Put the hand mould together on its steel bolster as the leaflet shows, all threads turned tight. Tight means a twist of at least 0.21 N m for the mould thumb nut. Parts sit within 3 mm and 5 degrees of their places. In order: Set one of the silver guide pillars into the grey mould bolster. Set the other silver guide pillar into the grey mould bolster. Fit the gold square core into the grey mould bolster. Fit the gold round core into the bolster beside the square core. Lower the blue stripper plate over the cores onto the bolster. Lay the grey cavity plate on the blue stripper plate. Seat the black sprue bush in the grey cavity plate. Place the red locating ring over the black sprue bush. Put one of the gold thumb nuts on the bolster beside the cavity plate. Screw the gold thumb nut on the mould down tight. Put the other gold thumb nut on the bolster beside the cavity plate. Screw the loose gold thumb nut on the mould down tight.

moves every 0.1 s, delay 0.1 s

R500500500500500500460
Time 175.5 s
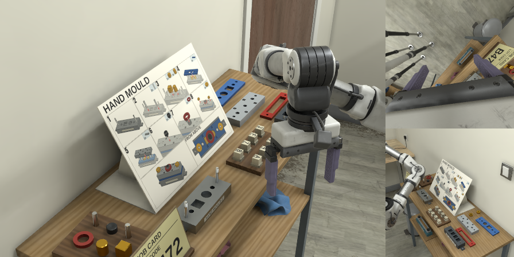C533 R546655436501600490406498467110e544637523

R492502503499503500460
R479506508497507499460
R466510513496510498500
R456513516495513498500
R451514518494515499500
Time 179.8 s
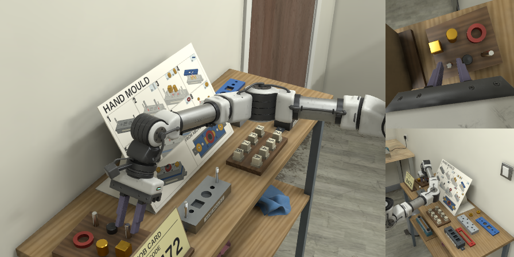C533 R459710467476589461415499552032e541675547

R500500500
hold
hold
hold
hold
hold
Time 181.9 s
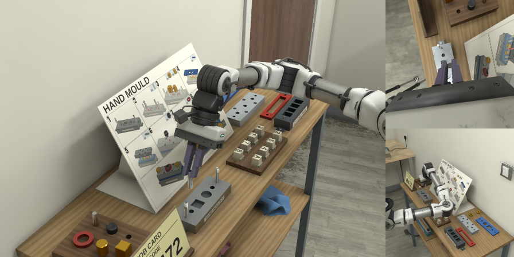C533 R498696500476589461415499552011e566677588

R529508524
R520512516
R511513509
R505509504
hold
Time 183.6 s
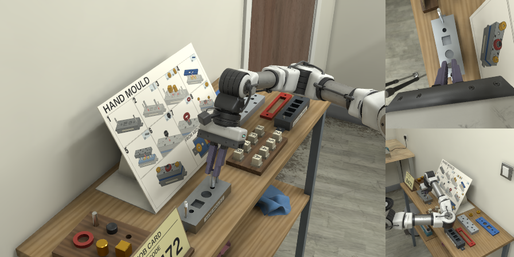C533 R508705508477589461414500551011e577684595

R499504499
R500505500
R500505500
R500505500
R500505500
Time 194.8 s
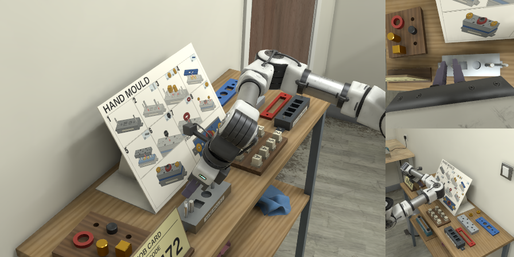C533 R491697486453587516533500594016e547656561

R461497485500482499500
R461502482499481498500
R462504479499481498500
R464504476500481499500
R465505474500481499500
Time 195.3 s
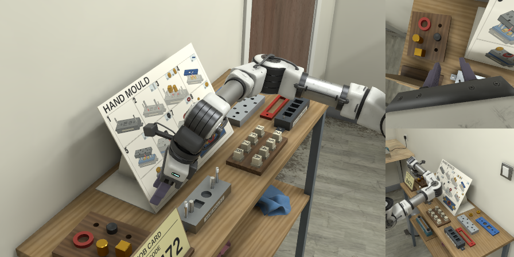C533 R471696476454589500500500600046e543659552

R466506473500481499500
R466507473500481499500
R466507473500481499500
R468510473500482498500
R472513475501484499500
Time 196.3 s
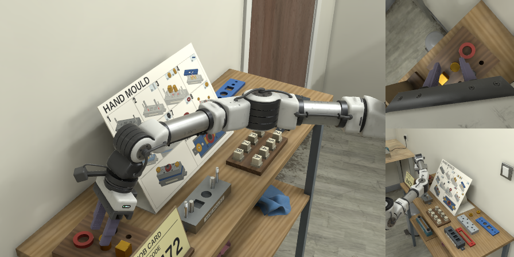C533 R445705455463591480451500587046e537666523

hold
R502498508
R505496516
R505497517
R504501513
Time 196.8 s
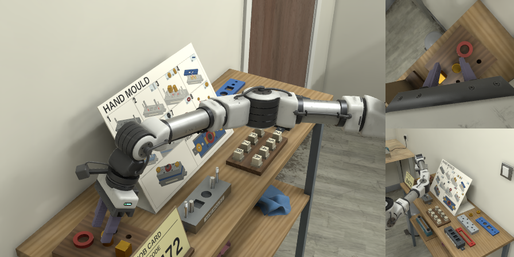C533 R446704460463591480452500587046e537665529

R502503507
R501501502
hold
hold
R501500498500496500500
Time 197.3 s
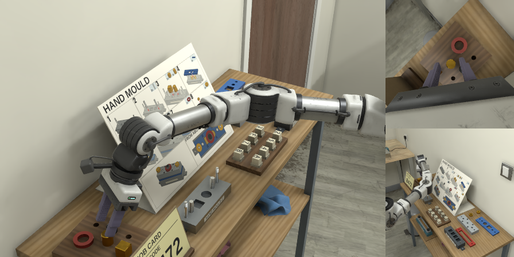C533 R447704462463591480451500587046e537666531

R503499497500491500500
R504499495500486500500
R505498494499483501500
R506499494499482501500
R506499495500483500500
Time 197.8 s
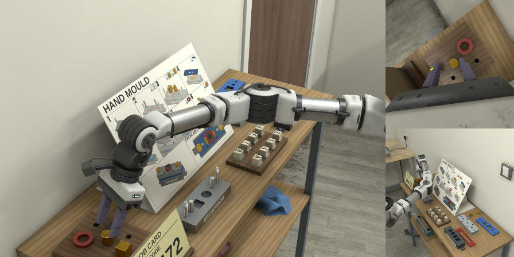C533 R449704460468590472433500575046e538667533

R507499494500483500500
R507499493499482500500
R507499494499482500500
R507499494499482500500
R507499494499482500500
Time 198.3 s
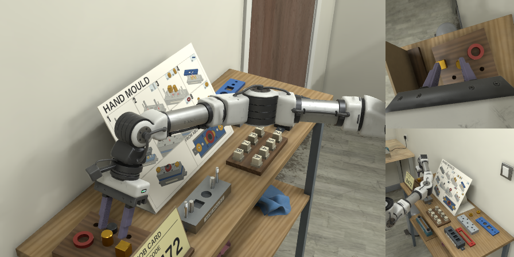C533 R453703457479590462413500549046e537668531

R506499494499482500500
R507500494500483500500
R507500495500483500500
R507500495499483500500
R506501496499484500500
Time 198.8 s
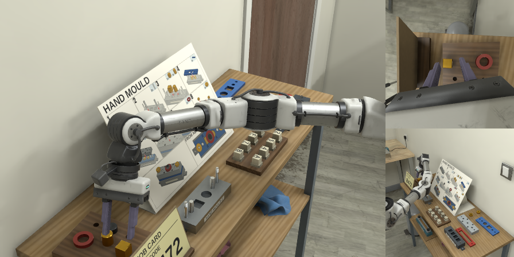C533 R457703454492590456402500518046e537668525

R505504497500488500500
R504505498500492500500
R502504499
hold
R500500500500500500500
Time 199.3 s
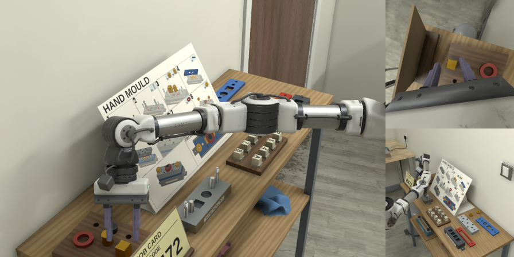C533 R458704452500589455400500502046e537669522

hold
hold
R499500500500504500500
R499500500499508500500
R499500500498511500500
R499499501498514501500
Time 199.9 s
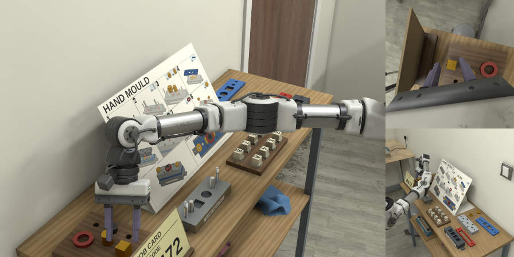C533 R458704452495589454401500512046e537670526

R499499500498516501500
R499499500498516500500e501507517
R499499500498514500500
R499499501499513501500
R499500501499510501500
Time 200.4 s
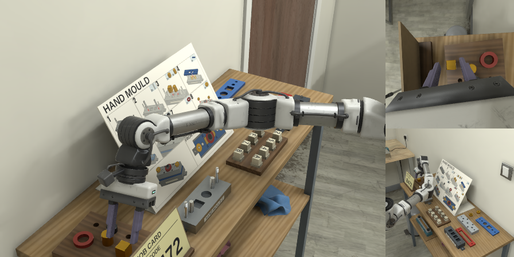C533 R458704453481587455408500538046e538673535

R500500500499507500500
hold
R500500500
hold
hold
R500508500
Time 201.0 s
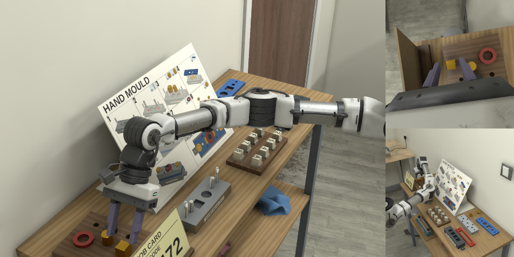C533 R458704453478587455410500544046e538673536

R500516500
R500519501
R500515501500500501500
R500509500
hold
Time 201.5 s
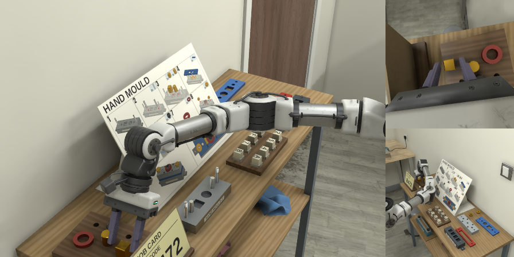C533 R458711453478587455410500544046e538677538

R500500500
R500499500500500500460
R500500500500500500460
R500500500500500500460
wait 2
R500500500500500500470
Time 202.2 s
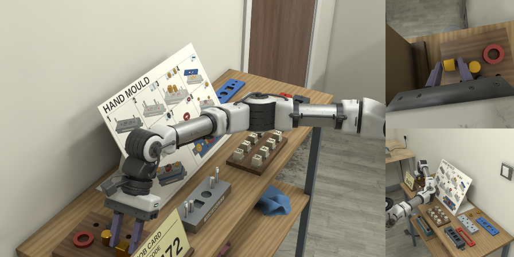C533 R458712453478587455410500544026e538677538

hold
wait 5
R500488500
R500476501
R502467501
R504465503
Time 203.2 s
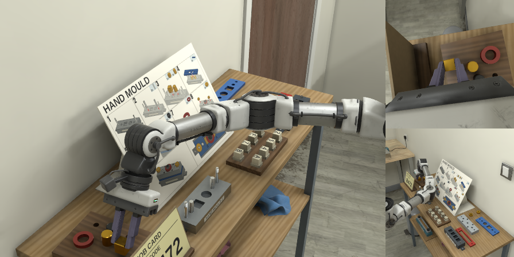C533 R458705453478587455410500544025e538672537

R507466506
R510468511500501500500
R518472517
R525477524500501500500e509496533
R531488530500502500500e513503542
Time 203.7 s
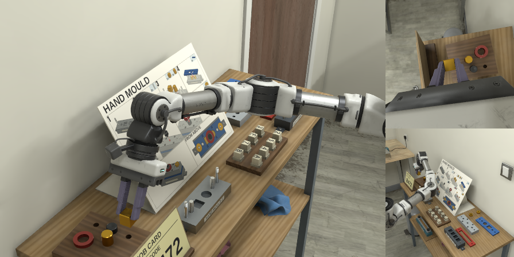C533 R464689459477587456411499545025e541666547

R535499534500502499500e517510546
R537507535500502499500
R536510535500502499500
R536511535500502499500
R536514534500502499500
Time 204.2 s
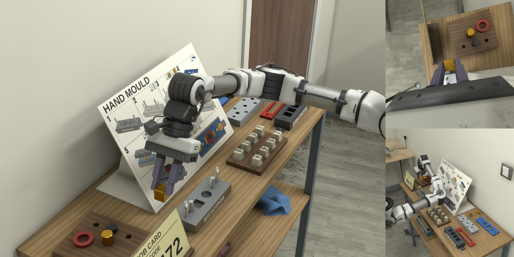C533 R483690477475587457413499549025e552672571

R532517530
R527520526500501500500
R521524520500501500500
R515526514
R509525508500501499500
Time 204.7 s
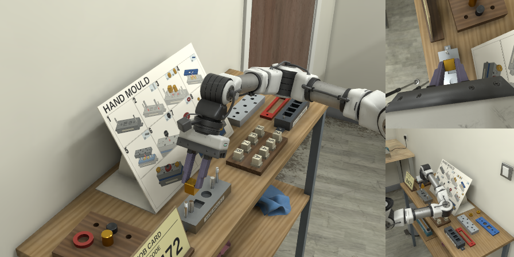C533 R497701491474587458414499551025e564680585

R504520504
R501511501500500500500
hold
hold
hold
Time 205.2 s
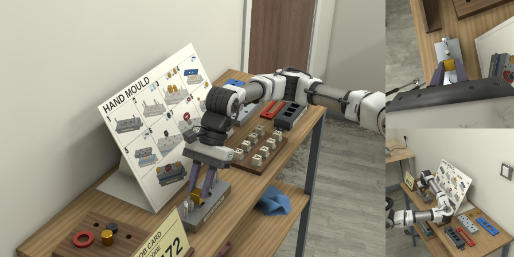C533 R499708492474587458414500551025e566683587

R500501500
R500502499
R501504499
R501504499
R500504500
R500504500e500508498
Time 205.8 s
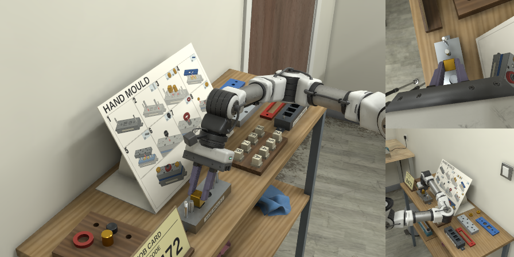C533 R499709492474587458414500551025e566685587

R500504500e501509499
R500504500e501504500
R500505500e502502502
R500505500
R500503500
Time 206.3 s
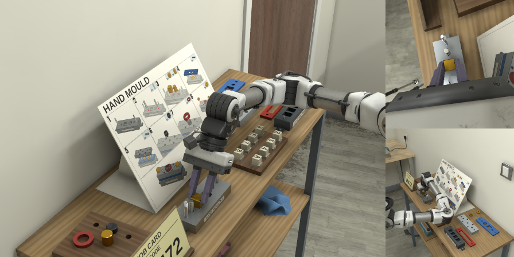C533 R499712492474587458414500551025e567687586

hold
hold
R500501500500500500510
R500501500500500500509
hold
R500501500
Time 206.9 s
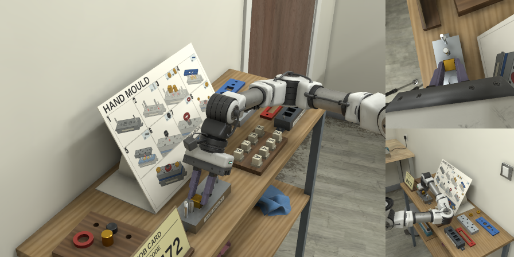C533 R499713492474587458414500551035e567687586

hold
hold
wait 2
R500487500
R499475499
R492470495500501500500
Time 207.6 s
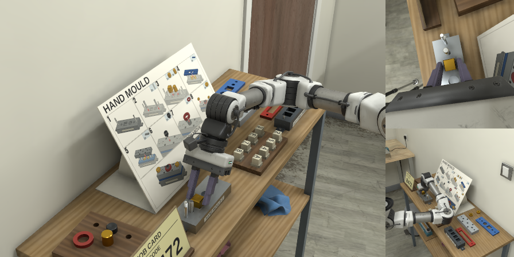C533 R499709492474587458414500551034e566684586

R483472490500503500512
R471478483501504499500
R462485478501505499500
R456491474501506500500
R453496473501507500500
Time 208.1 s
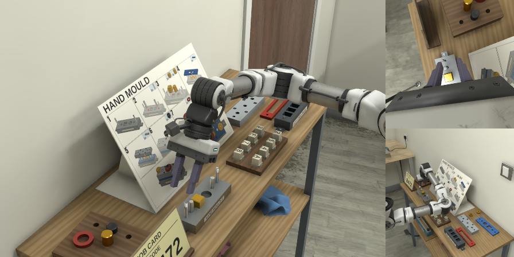C533 R485697484473588460418500557043e553674573

R452498472501507499500
R452500472501507499500
R452502472501508500500
R453504473501507500500
R459509477501506500500
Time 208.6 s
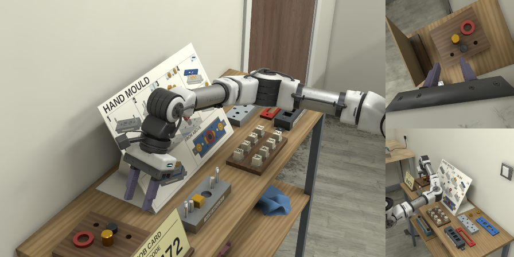C533 R460697469470589466426501567046e540667546

R468515482501505500500
R479519489501504501500
R489520495
R495514499
hold
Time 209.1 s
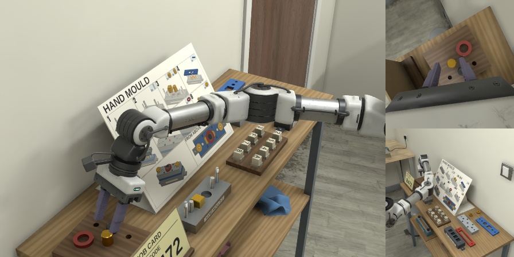C533 R447705462468589469430500572046e538669534

R500500500
hold
R500501500
R500508500
R500514500
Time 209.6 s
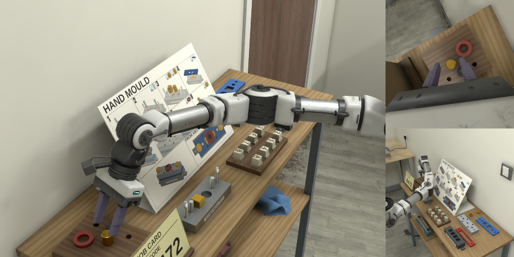C533 R447705462467589469430500572046e538670534

R500517500
R501515500
R500508500
R500502500
hold
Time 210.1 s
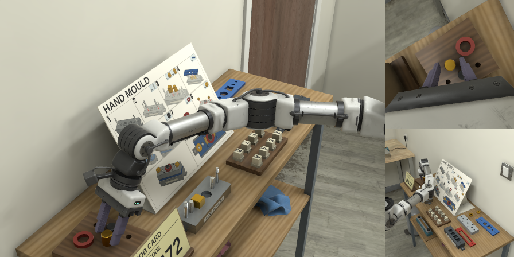C533 R447712462467589469430500572046e538672535

R500500500500500500460
R500500501500500500460
R500500500500500500460
hold
hold
R500500500500500500468
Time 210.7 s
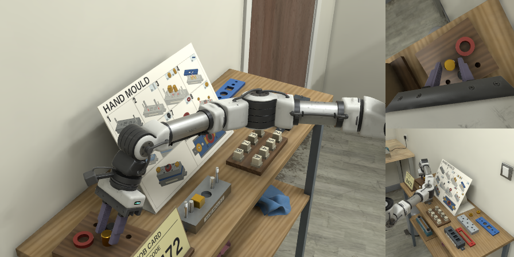C533 R447712462467589469430500572026e538673535

hold
hold
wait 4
R501487501
R504475503
R514471510500498500500e503491517
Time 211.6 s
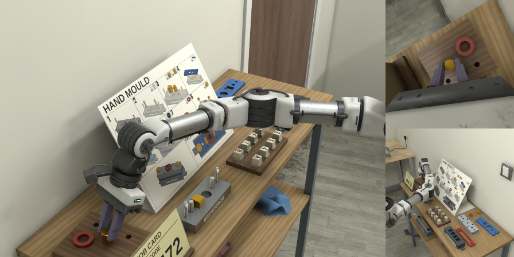C533 R448707462467589469430500572025e538670536

R525477517500497500500e507498532
R535486525500495500500
R543493530500494499500
R546497532500494499500
R548501532500493499500
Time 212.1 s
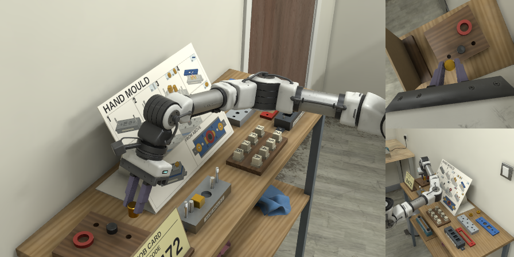C533 R467700476470589466425499566025e545671559

R548503533500493499500
R548503533499494499500
R547503532499494500500
R546504532500493500500
R543507529500494499500e531516531
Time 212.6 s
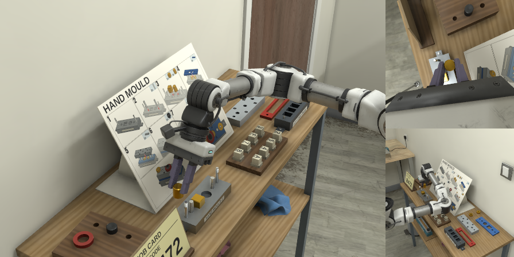C533 R492702493474589463417499556025e561677583

R537509525500495499500
R526513517500496499500
R516515510
R508510505
hold
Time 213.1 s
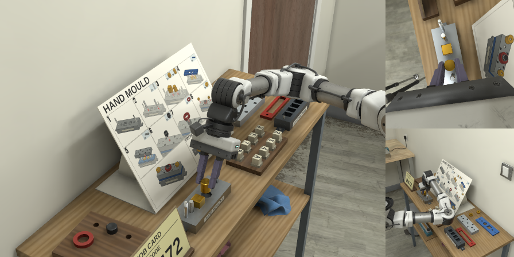C533 R505708501477589461414500552025e572684591

hold
hold
R499501500
R499503500
R499504499
R500504499500499500500
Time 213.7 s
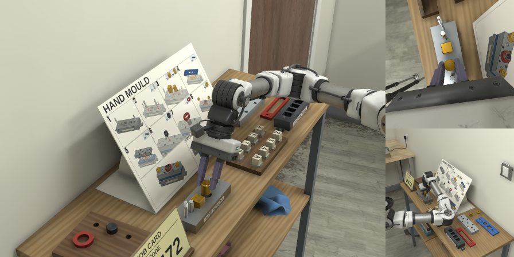C533 R504709501477589461414500552025e572684591

R500504500
R500504500
R500504500
R500504500
R500506500
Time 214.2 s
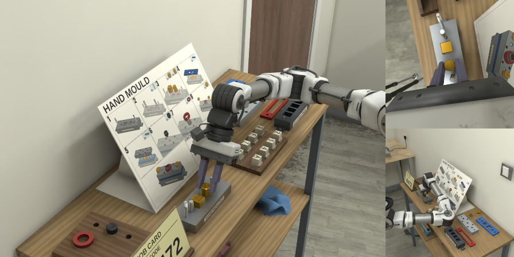C533 R504711501477589461414500551025e572685591

R500505500
R500503500
hold
hold
R500501500500500500510
R500501500500500500509
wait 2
